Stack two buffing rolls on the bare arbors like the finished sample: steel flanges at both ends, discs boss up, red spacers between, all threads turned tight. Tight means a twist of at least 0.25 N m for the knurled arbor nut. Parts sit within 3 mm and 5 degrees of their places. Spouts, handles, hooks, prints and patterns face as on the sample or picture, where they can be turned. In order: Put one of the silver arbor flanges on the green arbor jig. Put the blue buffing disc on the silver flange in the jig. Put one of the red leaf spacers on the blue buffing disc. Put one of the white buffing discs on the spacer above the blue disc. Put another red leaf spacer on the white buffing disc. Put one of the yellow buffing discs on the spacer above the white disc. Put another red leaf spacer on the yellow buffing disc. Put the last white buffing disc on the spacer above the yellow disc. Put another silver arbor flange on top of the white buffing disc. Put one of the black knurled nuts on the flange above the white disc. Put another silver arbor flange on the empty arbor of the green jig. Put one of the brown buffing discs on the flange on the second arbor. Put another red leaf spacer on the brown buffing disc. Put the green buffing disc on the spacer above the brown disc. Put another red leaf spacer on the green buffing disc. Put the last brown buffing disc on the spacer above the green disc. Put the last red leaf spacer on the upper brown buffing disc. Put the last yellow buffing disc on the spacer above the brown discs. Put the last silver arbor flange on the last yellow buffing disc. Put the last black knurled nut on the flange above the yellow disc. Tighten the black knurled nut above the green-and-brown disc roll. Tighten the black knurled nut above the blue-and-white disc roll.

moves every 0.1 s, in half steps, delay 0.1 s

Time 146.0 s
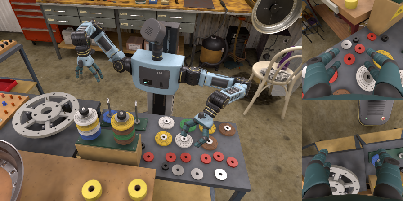C541 R415653479500600500595500470112t519434631i519566631m481566631r481434631e411616553 L551679386442564450434500575062t519539631i519462631m481461631r481538631e628665471

L587548454500506500500
L568542463
L544534477
L524528488
L510516497498500499500
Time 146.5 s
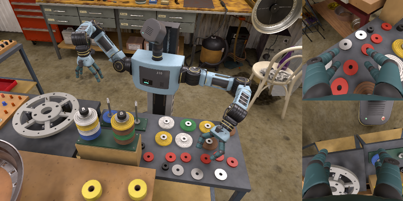C541 R415653479500600500595500470112t519434631i519566631m481566631r481434631e411616553 L564688378440564452437499577062t519539631i519462631m481461631r481538631e629666473

hold
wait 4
L499498502
L496498502
hold
hold
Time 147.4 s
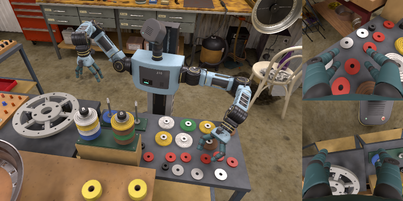C541 R415653479500600500595500470112t519434631i519566631m481566631r481434631e411616553 L565689378441564451436500577062t519539631i519462631m481461631r481538631e629666473

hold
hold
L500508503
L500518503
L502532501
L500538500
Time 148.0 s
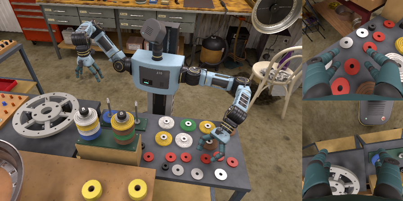C541 R415653479500600500595500470112t519434631i519566631m481566631r481434631e411616553 L564690378441564451437500577062t519539631i519462631m481461631r481538631e629666473

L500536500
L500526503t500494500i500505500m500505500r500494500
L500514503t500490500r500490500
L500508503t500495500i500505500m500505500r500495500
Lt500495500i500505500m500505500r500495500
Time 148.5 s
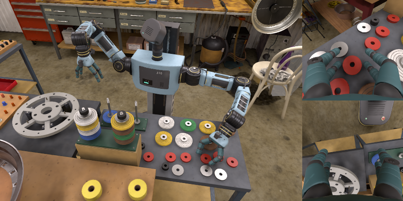C541 R415653479500600500595500470112t519434631i519566631m481566631r481434631e411616553 L565697378441564451436500577054t519535631i519464631m481464631r481535631e629666474

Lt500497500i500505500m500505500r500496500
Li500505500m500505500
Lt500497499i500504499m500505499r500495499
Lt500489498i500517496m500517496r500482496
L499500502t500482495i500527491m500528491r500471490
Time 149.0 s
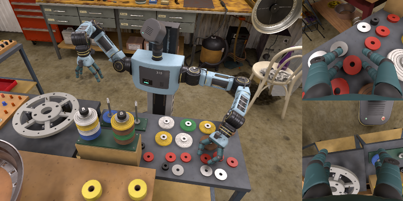C541 R415653479500600500595500470112t519434631i519566631m481566631r481434631e411616553 L565697378441564451436500577041t519528630i519471631m481468631r481531631e629666474

L499488502t500485496i500523492r500472491
L495470504t500508502i500490503m500501501r500499500
L483440510i500481506
L463418520500498500500
L435412535500496500500m500503500r500498500
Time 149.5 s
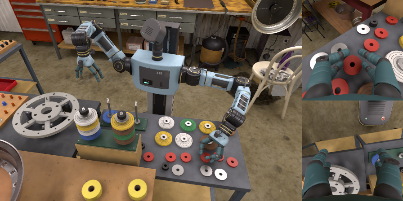C541 R415653479500600500595500470112t519434631i519566631m481566631r481434631e411616553 L563692379441564451436500577032t519525631i519478630m481469631r481530631e629666473

L411418545500492500500m500504500
L394428554500492500500r500497500
L387434557500492500500m500505500
L385438560500492500500r500496500
L385440560499492502500m500505499
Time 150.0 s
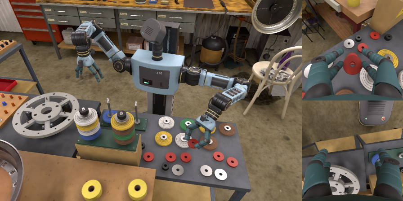C541 R415653479500600500595500470112t519434631i519566631m481566631r481434631e411616553 L543676389444565448432500574040t519528631i519472631m481470632r481531631e626664466

L385440560499492502500r500495499e454470434
L385440560499492502500r500494499e443462429
L385440560500492500500m500505499e427454423
L385440560500492500500r500494499
L385440560499492502500r500493499
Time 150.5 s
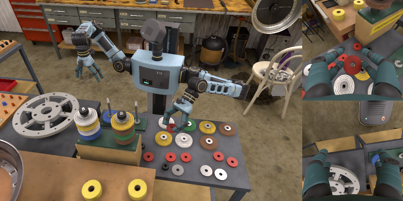C541 R415653479500600500595500470112t519434631i519566631m481566631r481434631e411616553 L521664400447564445428500570040t519528631i519472631m481470632r481531632e616658454

L385442560499492502500
L385444560499492502500m500506498
L384448562500492500500r500492498
L381454562500492500500
L380460564499492502500e373432485
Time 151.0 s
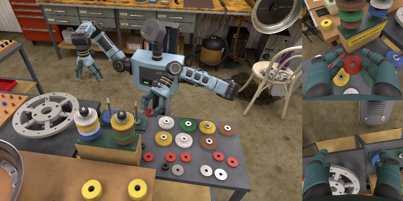C541 R415653479500600500595500470112t519434631i519566631m481566631r481434631e411616553 L494651414451565441423500564040t519528631i519472631m481470631r481530631e588643439

L377470564499492502500m500507499
L377476564499492502500m500508499r500492499
L376486566499492502500
L377494564499492502500m500509499
L380500564499492502500
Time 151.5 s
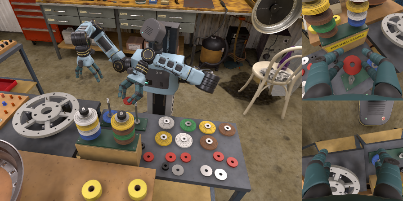C541 R415653479500600500595500470112t519434631i519566631m481566631r481434631e411616553 L470646426455565438420501559040t519528631i519472631m481470631r481530631e565633440

L388506560499492502500
L407518551500494503500r500491498
L430528539500496503500m500509498
L459532522
L483528510m500510498r500490498
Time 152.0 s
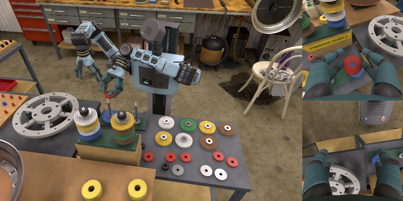C541 R414653479500600500595500470112t519434631i519566631m481566631r481434631e411616553 L447648438459565436416500554040t519528631i519472631m481470631r481530631e541629448

L496516502499500502500
L502508501
hold
hold
Lm500511498r500489498
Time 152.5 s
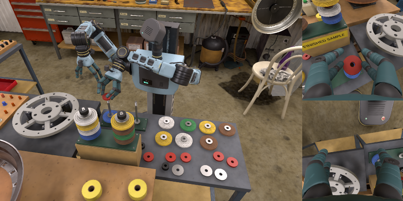C541 R414653479500600500595500470112t519434631i519566631m481566631r481434631e411616553 L445652439459564435416500554040t519528631i519472631m481470631r481530631e538630449

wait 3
Lr500488497
L504498501
Lm500512498
hold
L504498501
hold
Lr500488497
Lm500513498
L503502500
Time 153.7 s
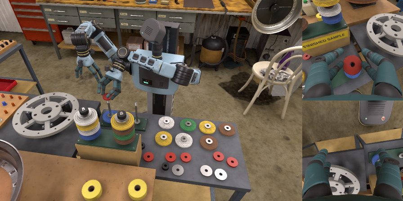C541 R414653479500600500595500470112t519434631i519566631m481566631r481434631e411616553 L445652438458564435416500554040t519528631i519472631m481470631r481529631e539630449

L501504498
L500510497r500487498
L501512498m500514497
L502520501
L503526502
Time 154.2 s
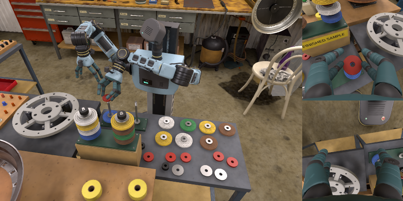C541 R414653479500600500595500470112t519434631i519566631m481566631r481434631e411616553 L445654438458564435416500554040t519528631i519472631m481471631r481530631e539630448

L502542501r500486497
L503558500
L502574501
L503582502
L503584502m500514497
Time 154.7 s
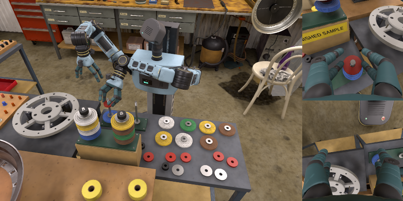C541 R414653479500600500595500470112t519434631i519566631m481566631r481434631e411616553 L445665438458564435416500554040t519528631i519472631m481471631r481530631e539634446

L503580502
L502568501m500515496r500485496
L503556502
L503538502
L503526502t500504500i500496500m500511497r500488497
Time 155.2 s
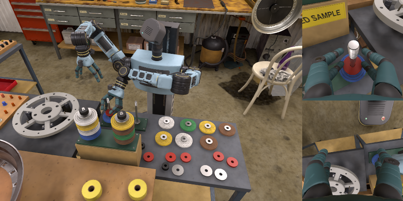C541 R414653479500600500595500470112t519434631i519566631m481566631r481434631e411616553 L445681438459564435416500554040t519528631i519472631m481471631r481530631e537639443

L502514501t500510500i500490500m500504498r500495498
L502508501m500502498r500497498
Lm500501499r500499499
Lm500500499r500500499
Lm500498500r500501500
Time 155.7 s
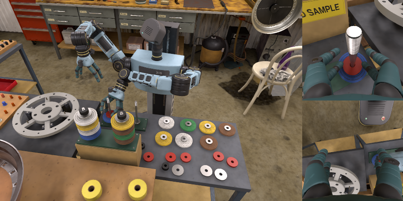C541 R415653479500600500595500470112t519434631i519566631m481566631r481434631e411616553 L445683438459564435416500554059t519538631i519462631m481469630r481531630e537641443

Lm500497500r500502500
Lm500496501r500503500
Lm500495501r500505501
L505488504m500495501r500506501
L509474509t500502500i500498500m500494500r500507501
L514450518t500514500i500486500m500484500r500517500
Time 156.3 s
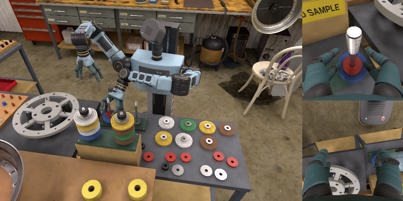C541 R414653479500600500595500470112t519434631i519566631m481566631r481434631e411616553 L445683438459564435416500554060t519538631i519462631m481464631r481536631e537641443

L519426528t500519500i500481500m500480500r500520500
L523406536
L526394539
L529392538
L531392535
